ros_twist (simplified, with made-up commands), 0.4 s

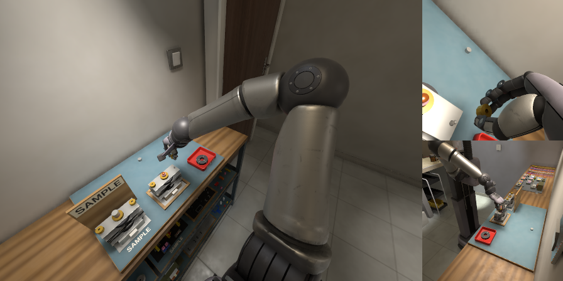R 498 -224 149, 0 0 -100, 100 -3 0, 11, tips 13 27 104, 20 51 105, 6 51 105, -9 36 47. Base. Camera 111 -59 584, 54 -51 -67, -69 -73 0

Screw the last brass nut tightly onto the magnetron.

twist: {linear: {x: -0.036, y: 0.024, z: -0.034}, angular: {x: 0.00, y: -0.01, z: 0.19}}
gripper: {position: 0.000}
thumb: {thumb_x: 0.000, thumb_y: -0.014, thumb_z: 0.005}
index: {index_x: 0.000, index_y: 0.003, index_z: 0.003}
middle: {middle_x: 0.000, middle_y: 0.003, middle_z: 0.001}
ring: {ring_x: 0.000, ring_y: 0.000, ring_z: 0.000}
cmd_vel: {linear: {x: 0.000, y: 0.000}, angular: {z: 0.000}}
